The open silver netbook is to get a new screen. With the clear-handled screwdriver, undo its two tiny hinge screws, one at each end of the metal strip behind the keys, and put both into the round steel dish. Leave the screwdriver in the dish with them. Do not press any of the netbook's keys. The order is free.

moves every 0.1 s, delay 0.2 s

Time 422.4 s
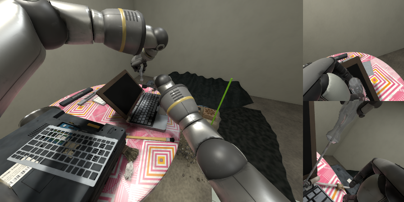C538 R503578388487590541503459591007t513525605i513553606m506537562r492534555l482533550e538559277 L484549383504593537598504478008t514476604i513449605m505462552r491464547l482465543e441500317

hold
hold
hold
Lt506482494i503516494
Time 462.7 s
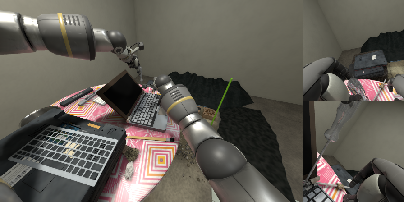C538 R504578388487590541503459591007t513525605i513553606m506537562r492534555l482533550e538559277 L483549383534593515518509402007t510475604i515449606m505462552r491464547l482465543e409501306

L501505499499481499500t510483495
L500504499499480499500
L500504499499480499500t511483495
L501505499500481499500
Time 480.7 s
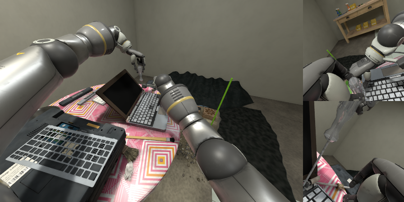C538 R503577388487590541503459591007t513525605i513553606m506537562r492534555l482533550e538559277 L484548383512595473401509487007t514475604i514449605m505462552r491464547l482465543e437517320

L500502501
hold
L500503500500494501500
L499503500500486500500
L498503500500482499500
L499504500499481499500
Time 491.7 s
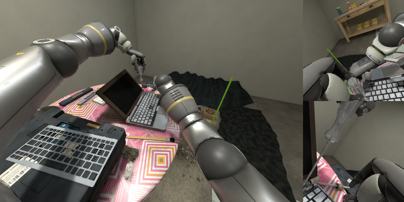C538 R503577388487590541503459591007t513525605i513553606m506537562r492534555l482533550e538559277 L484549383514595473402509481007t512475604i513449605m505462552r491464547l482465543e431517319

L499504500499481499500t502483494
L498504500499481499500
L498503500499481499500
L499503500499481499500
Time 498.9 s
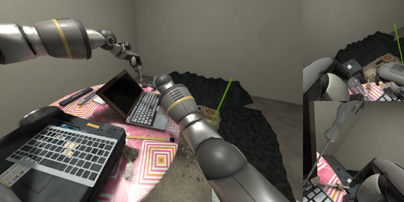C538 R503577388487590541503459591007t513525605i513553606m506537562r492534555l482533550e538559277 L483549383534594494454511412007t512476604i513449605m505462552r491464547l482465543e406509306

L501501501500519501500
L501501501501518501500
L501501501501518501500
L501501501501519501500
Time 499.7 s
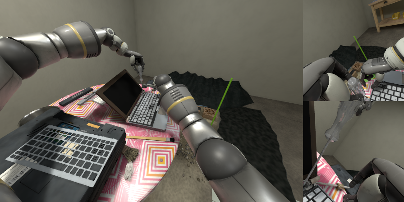C538 R503577388487590541503459591007t513525605i513553606m506537562r492534555l482533550e538559277 L484549383524595479414510450007t512476604i513449605m505462552r491464547l482465543e417515314

L501500501500519501500
L501501500500518501500
L501501500501517501500
L501500500501512501500
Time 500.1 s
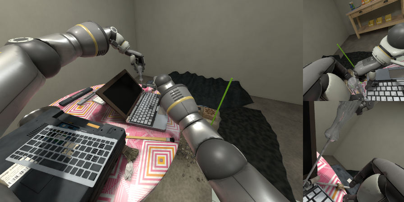C538 R503577388487590541503459591007t513525605i513553606m506537562r492534555l482533550e538559276 L484549383516595474403510477007t512476604i513449605m505462552r491464547l482465543e430517319

hold
hold
hold
L500501500
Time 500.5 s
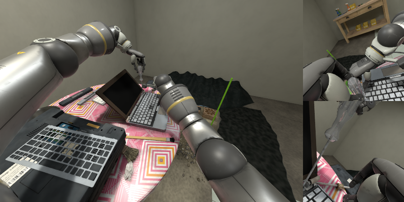C538 R503577388487590541503459591007t513525605i513553606m506537562r492534555l482533550e538559277 L484548383512596473401509488007t512476604i513449605m505462552r491464547l482465543e438517320

L499502500
L499503500500494500500
L499503500499486500500
L498503500499482500500
L499503500499481499500
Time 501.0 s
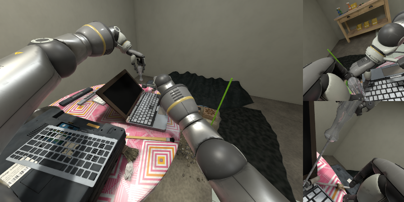C538 R503577388487590541503459591007t513525605i513553606m506537562r492534555l482533550e538559277 L484549383514595474402509481007t512476604i513449605m505462552r491464547l482465543e431517319

L500503500499481499500
L499504500500481499500
L499504500500481499500
L498504500499481499500
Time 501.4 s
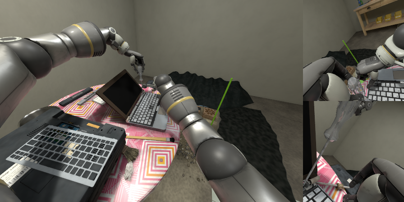C538 R503577388487590541503459591007t513525605i513553606m506537562r492534555l482533550e538559277 L484549383522595478412510454007t512476604i513449605m505462552r491464547l482465543e418515314

L499504500499481499500
L499503499499481499500
L499503499499482499500
L500504499499482499500
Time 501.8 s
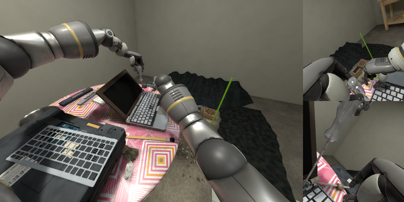C538 R503577388487590541503459591007t513525605i513553606m506537562r492534555l482533550e538560277 L483549383529594484428511431007t513476604i513449605m505462552r491464547l482465543e410513310

L500504499499481500500
L499504499499481500500
L499505500500481499500
L500505499499481499500
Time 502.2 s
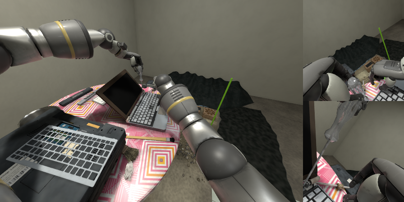C538 R503577388487590541503459591007t513525605i513553606m506537562r492534555l482533550e538559277 L483549383533594492450510414007t512476604i513449605m505462552r491464547l482465543e406508307

L500505499499481499500
L500505499499481499500t502482495
L500505499499481500500
L500505499499481500500
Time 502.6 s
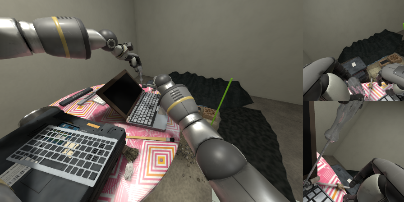C538 R503577388487590541503459591007t513525605i513553606m506537562r492534555l482533550e538560277 L483549383536593502477511403007t513475604i513449605m505462552r491464547l482465543e406503305

L500505499499481499500
L500505499499482499500
L500506500499482500500
L500506500499481500500
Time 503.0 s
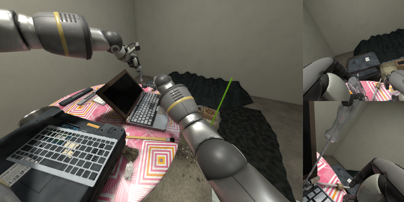C538 R503577388487590541503459591007t513525605i513553606m506537562r492534555l482533550e538560277 L483549383536593511505510401007t514476604i513449605m505462552r491464547l482465543e408499305

L500505499499481499500
L500506499499481499500
L501506499499481500500
L501505499498481500500
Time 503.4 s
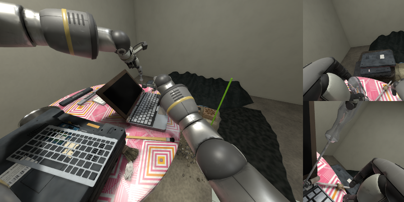C538 R503577388487590541503459591007t513525605i513553606m506537562r492534555l482533550e538560277 L483549383533592520532509406007t514476604i513449605m505462552r491464547l482465543e413496307

L500505500498481499500
L500506500499481499500
L501506499499481500500
L501505499499481500500
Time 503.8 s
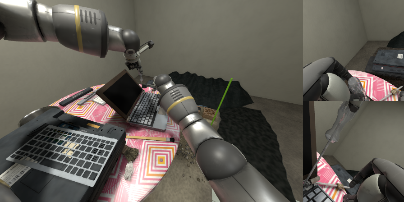C538 R503577388487590541503459591007t513525605i513553606m506537562r492534555l482533550e538559277 L483549383527592527558507419007t514476604i513449605m505462552r491464547l482465543e421494309

L501505500499481500500
L501505500499481499500
L501505500499481499500t500482494
L500505500498481500500
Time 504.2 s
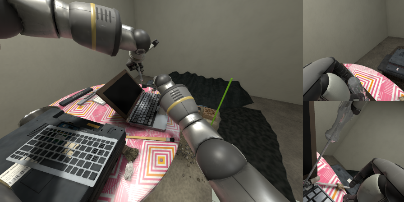C538 R503577388487590541503459591007t513525605i513553606m506537562r492534555l482533550e538560277 L483549383520592533578506438007t514476604i513449605m505462552r491464547l482465543e429492311

L501505500498481500500
L502505500499481499500
L502505500499481499500
L501505500499482499500
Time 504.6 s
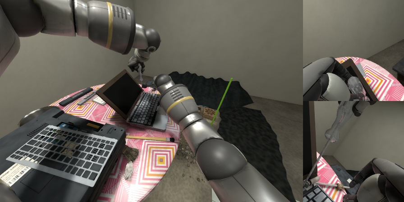C538 R503577388487590541503459591007t513525605i513553606m506537562r492534555l482533550e538560277 L483549383511592537593504463007t514475604i513449605m505462552r491464547l482465543e439492313

L500505500499488500500
hold
hold
L500505500500499500500
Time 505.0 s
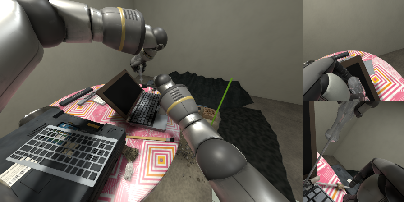C538 R503577388487590541503459591007t513525605i513553606m506537562r492534555l482533550e538559277 L483549382504593538598503483007t514475604i513449605m505462552r491464547l482465543e442498316

hold
Lt499482494i503517494
hold
L501504501
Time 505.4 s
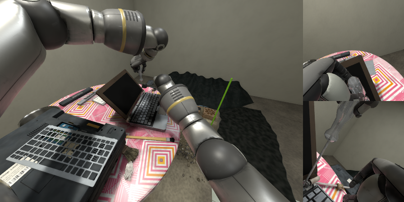C538 R503577388487590541503459591007t513525605i513553606m506537562r492534555l482533550e538560277 L483549382503592538599503484007t514475604i513449605m505462552r491464547l482465543e442498316

L501503501499501500500
L500503501499507500500
L499503501499514500500
L498502501500518501500
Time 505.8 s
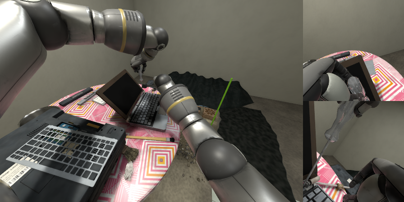C538 R503577388487590541503459591007t513525605i513553606m506537562r492534555l482533550e538559277 L483549382504593538598503482007t513475604i513449605m505462552r491464547l482465543e440498316

L499503501500519501500
L500502501500519501500
L500502501500519501500
L499502501501519501500
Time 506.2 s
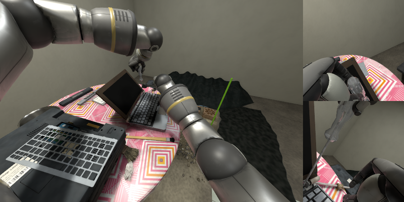C538 R503577388487590541503459591007t513525605i513553606m506537562r492534555l482533550e538559277 L483549383513593535590504457007t512475604i513448606m505462552r491464547l482465543e432497314

L499502500501519500500
L499502501500519500500
L499502501500518501500
L500502501500519501500
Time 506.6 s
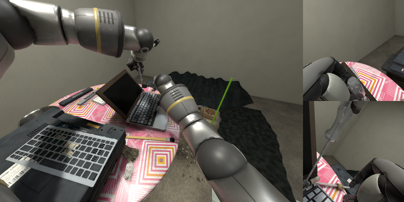C538 R503577388487590541503459591007t513525605i513553606m506537562r492534555l482533550e538559277 L483549383521592532574506433007t512475604i513448606m505462552r491464547l482465543e423498312

L500501501500519501500
L499501501501519501500
L500502501501519500500
L500501500500519500500t503483494
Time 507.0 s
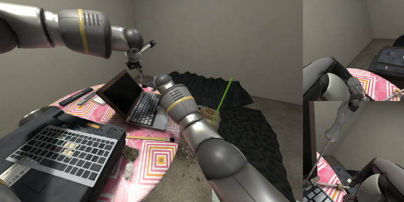C538 R503577388487590541503459591007t513525605i513553606m506537562r492534555l482533550e538559277 L483549383528593525553507415007t512475604i513448606m505462552r491464547l482465543e415500309

L500501501500519501500
L500501501501519501500
L500501501501518501500
L500501501500518500500
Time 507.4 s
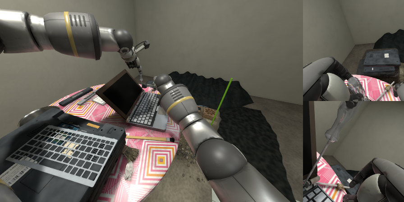C538 R503577388487590541503459591007t513525605i513553606m506537562r492534555l482533550e538559277 L483549383533593517526509404007t513475604i513448606m505462552r491464547l482465543e409502307

L500501501500518500500
L499501501500518501500
L500501501500519501500
L501501501501519501500
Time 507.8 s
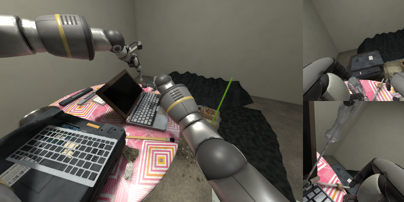C538 R503577388487590541503459591007t513525605i513553606m506537562r492534555l482533550e538559277 L483549383535593508498509400007t513475604i513448606m505462552r491464547l482465543e406504305

L500501501501518501500
L500501501500518501500
L500500502500519501500
L501500501501519501500
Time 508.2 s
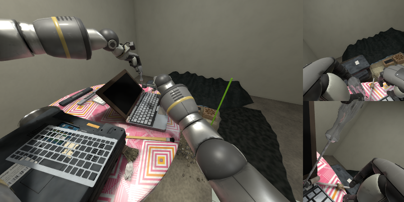C538 R503577388487590541503459591007t513525605i513553606m506537562r492534555l482533550e538559277 L483549383535594499471510405007t513475604i513448606m505462552r491464547l482465543e405507306

L501501501501519501500
L500500501501519501500
L500501501501519501500
L501501500500519501500
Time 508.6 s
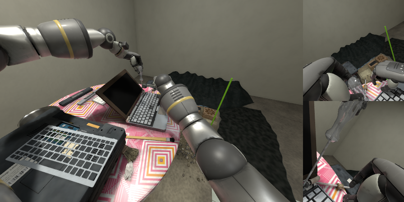C538 R503577388487590541503459591007t513525605i513553606m506537562r492534555l482533550e538559277 L483549383532594490445510417007t513475604i513448606m505462552r491464547l482465543e408511308

L501501500500518501500
L501501501501518501500
L501501501501519501500
L501502501500519501500
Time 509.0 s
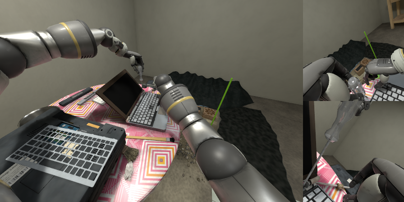C538 R503577388487590541503459591007t513525605i513553606m506537562r492534555l482533550e538559277 L483549383527595482424510436007t513475604i513448606m505462552r491464547l482465543e413514312

L501502501500518501500
L501501500501518501500
L501501500501518501500
L501501501501519501500
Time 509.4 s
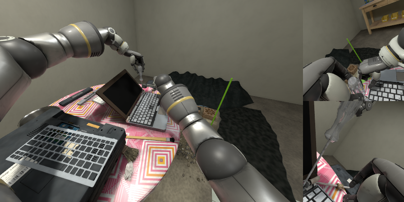C538 R503577388487590541503459591007t513525605i513553606m506537562r492534555l482533550e538559277 L484549383520595476409510461007t513475604i513448606m505462552r491464547l482465543e423516317

L501501501500518501500
L501501500500512501500
hold
hold
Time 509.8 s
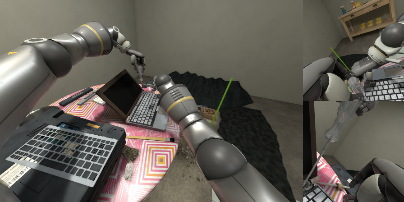C538 R503577388487590541503459591007t513525605i513553606m506537562r492534555l482533550e538559276 L484549383513595472401509486007t513475604i513448606m505462552r491464547l482465543e438517320

L500501500
hold
hold
L500501500
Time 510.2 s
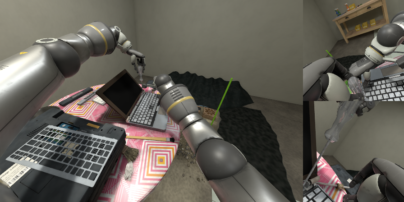C538 R503577388487590541503459591007t513525605i513553606m506537562r492534555l482533550e538559277 L484549383512595472401509488007t513475604i513448606m505462552r491464547l482465543e439517320

L500502500
L500503500500494500500
L499503500500486500500
L497503500500482500500
L499504500499481499500
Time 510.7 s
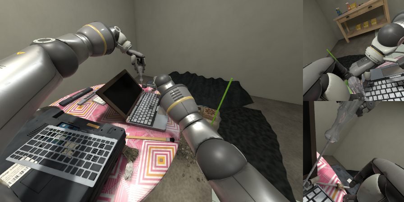C538 R503577388487590541503459591007t513525605i513553606m506537562r492534555l482533550e538559277 L484549383514595473402509482007t513475604i513448606m505462552r491464547l482465543e431517319

L500504500499481499500
L498504500499481499500
L498504500499481499500
L499504500499481499500
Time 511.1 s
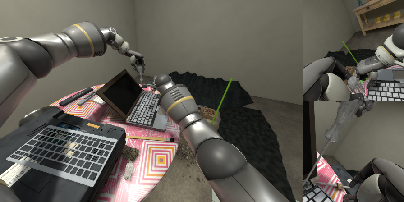C538 R503577388487590541503459591007t513525605i513553606m506537562r492534555l482533550e538560277 L484549383522595478411510455007t513475604i513448606m505462552r491464547l482465543e418515314

L499504500499481499500
L499504500500481500500t505483494
L499504500500481500500
L500504499499481499500
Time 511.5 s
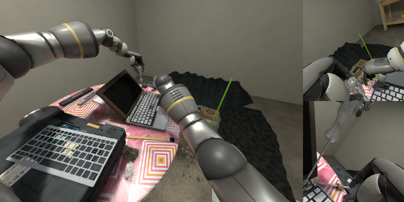C538 R503577388487590541503459591007t513525605i513553606m506537562r492534555l482533550e538560277 L483549383529595484427510432007t511475604i514448606m505462552r491464547l482465543e410513310

L499504499499480499500
L499504500499480499500
L500504500499481499500
L500504499499481499500
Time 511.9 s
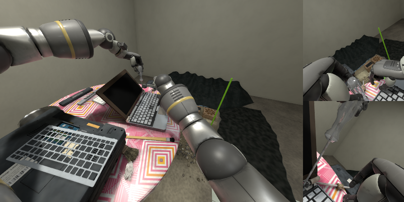C538 R503577388487590541503459591007t513525605i513553606m506537562r492534555l482533550e538560277 L483549383533594493450511414007t511475604i514448606m505462552r491464547l482465543e406508307

L499505499499481499500t507483495
L499505499499481499500
L500504499499481500500
L500504500499480500500
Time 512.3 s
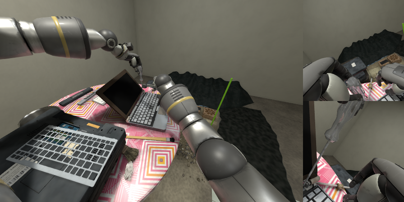C538 R503577388487590541503459591007t513525605i513553606m506537562r492534555l482533550e538560277 L483549383536593502476511404007t510474604i514448606m505462552r491464547l482465543e406503305

L500505500499480499500
L500505499499481499500t509483494
L500505500499481499500
L500505500499480499500
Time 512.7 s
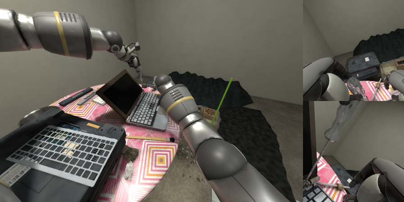C538 R503577388487590541503459591007t513525605i513553606m506537562r492534555l482533550e538560277 L483549383535593511504510401007t510475604i514448606m505462552r491464547l482465543e408499305

L500505499499480500500
L500505499499480500500
L500505500499480499500
L500505500499481499500
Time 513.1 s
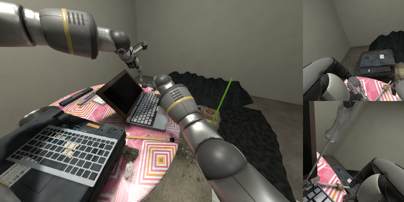C538 R503577388487590541503459591007t513525605i513553606m506537562r492534555l482533550e538560277 L483549383532593520532509406007t511475604i514448606m505462552r491464547l482465543e413496307

L500505500499481499500t510483494
L501505500499480499500
L501505500498480500500
L501505499498480500500
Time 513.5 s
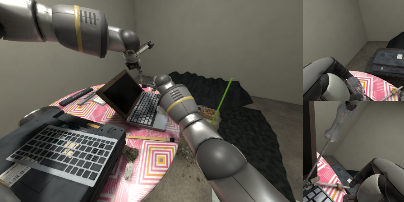C538 R503577388487590541503459591007t513525605i513553606m506537562r492534555l482533550e538560277 L483549383527592528557508418007t512475604i514448606m505462552r491464547l482465543e421494309

L501505499499480499500
L501505500499481499500
L501505500499481499500
L501505500499480499500
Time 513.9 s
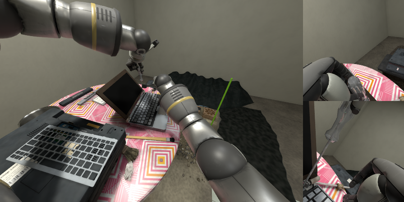C538 R503577388487590541503459591007t513525605i513553606m506537562r492534555l482533550e538560277 L483549383519592533578506438007t514475604i514448606m505462552r491464547l482465543e430492311

L501505500499480499500
L502505500499481499500
L502505500498481499500t504483495
L502505500498481499500
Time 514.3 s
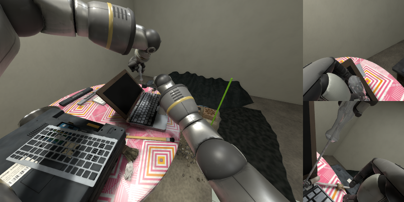C538 R503577388487590541503459591007t513525605i513553606m506537562r492534555l482533550e538560277 L483549383511592537593504463007t517475604i514449606m505462552r491464547l482465543e439492313

L500505500499487499500
Lt500483494
hold
Lt497483494i502516494
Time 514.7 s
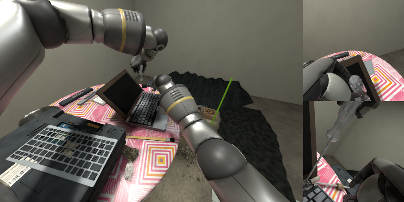C538 R503577388487590541503459591007t513525605i513553606m506537562r492534555l482533550e538560277 L483549382504592538599503483007t520475604i513450605m505462552r491464547l482465543e442498316

R500503501 L500501501500500500500
L501502501e498505502
R500501500 L501503500499500500500e498512504
Lt498483494e498511504
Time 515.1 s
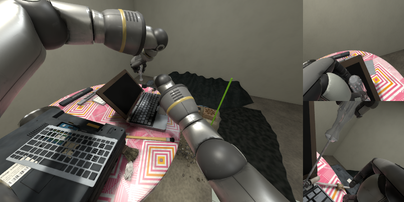C538 R503578388487590541503459591007t513525605i513553606m506537562r492534555l482533550e538560277 L483549382503592538599503483007t518475604i513449605m505462552r491464547l482465543e442499317

L500502501
L500500501
L500498500
L500495499
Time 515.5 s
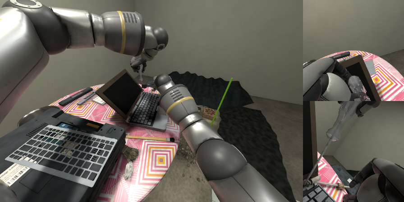C538 R503577388487590541503459591007t513525605i513553606m506537562r492534555l482533550e538560276 L483548382503593537599503483007t516475604i513449605m505462552r491464547l482465543e441501317

L500492498
L500494498t499483494i503517493
L500498500
hold
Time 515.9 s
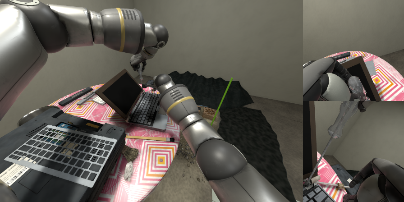C538 R503577388487590541503459591007t513525605i513553606m506537562r492534555l482533550e538560276 L483546382503593537599503483007t516475604i513449605m505462552r491464547l482465543e440500317

hold
hold
hold
L500500500
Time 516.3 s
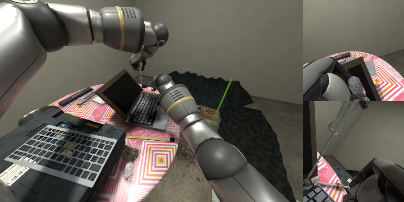C538 R503577388487590541503459591007t513525605i513553606m506537562r492534555l482533550e538560276 L483546382503593537599503483007t515475604i513449605m505462552r491464547l482465543e440500317

L500499500
hold
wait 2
L502493502499507501500t499480493i504520491
L504486505499515503500t500477491i505523489
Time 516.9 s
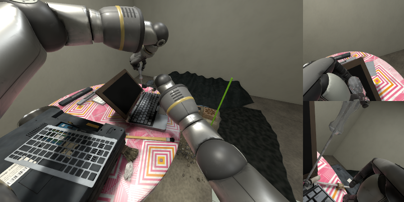C538 R503577388487590541503459591007t513525605i513553606m506537562r492534555l482533550e538560276 L483546382503593537599503483007t515475604i513449605m505462552r491464547l482465543e440500316

L504484508499517503500t500476491i505524489
L505486511499517503500
L505489521499518502500
L505491531499518501500
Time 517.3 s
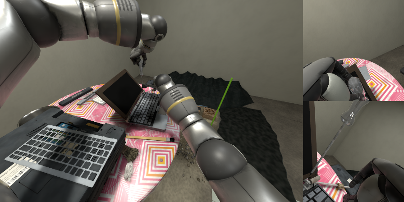C538 R503577388487590541503459591007t513525605i513553606m506537562r492534555l482533550e538560276 L485540385508594534591507460007t513475604i513450605m505462552r491464547l482465543e438497315

L497494534500515500500
L487497532501511499500
L474499524500505497500
L467501514499499494500
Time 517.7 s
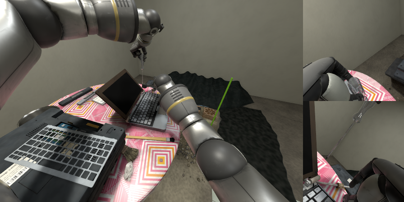C538 R503577388487590541503459591007t513525605i513553606m506537562r492534555l482533550e538560276 L484537399515594531580507440007t512475604i513450605m505462552r491464547l482465543e438498316

L466502508498494490500
L469503505497492486500
L471505504496492485500
L471507504496492485500
